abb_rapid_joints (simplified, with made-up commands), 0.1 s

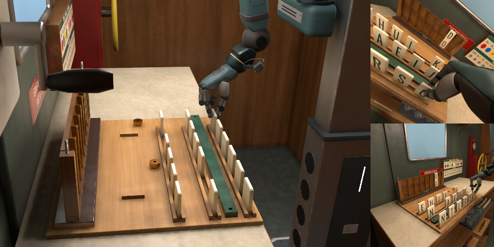R joints -96 60 130 -48 12, -6 402 74, -13 1 -99, 6 100 0, 0, tips 15 35 125, 17 54 126, 7 44 74. Torso joints 866. Base. Camera -1145 669 597, 89 -15 -43, -15 -99 3
MoveAbsJ [-96.3,60.4,129.8,-47.7,12.4], v10, fine, tool0;
g_MoveTo 0.0;
Set_thumb [15.0,34.7,124.8];
Set_index [16.6,54.3,126.3];
Set_middle [6.6,43.7,74.2];
Set_torso [865.6];
Set_base [0.0,0.0,0.0];

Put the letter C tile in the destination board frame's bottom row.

MoveAbsJ [-96.3,60.0,130.0,-47.6,12.5], v20, fine, tool0;
g_MoveTo 0.5;
Set_thumb [16.0,43.7,121.8];
Set_index [17.6,44.3,122.3];
Set_middle [6.6,43.7,71.2];
